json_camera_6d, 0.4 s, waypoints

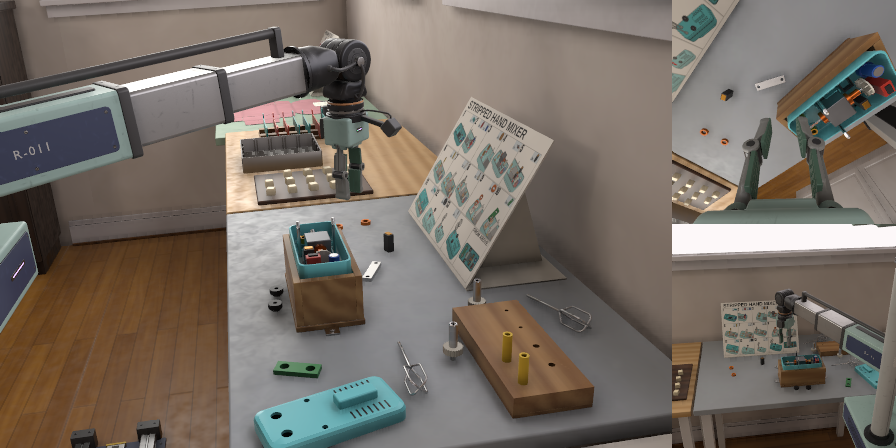R 24 -66 1222, 5 93 36, -54 33 -78, 32. Base. Camera 562, -5 -93 -36
{"arm": {"position": [0.024, -0.066, 1.222], "rotation": [0.841, 0.154, -0.519, -0.539, 0.328, -0.776], "gripper": 0.032}, "base": [0.000, 0.000, 0.000]}

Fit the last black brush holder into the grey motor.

{"arm": {"position": [0.075, -0.068, 1.305], "rotation": [0.995, -0.080, 0.066, 0.090, 0.359, -0.929], "gripper": 0.032}, "base": [0.000, 0.000, 0.000]}
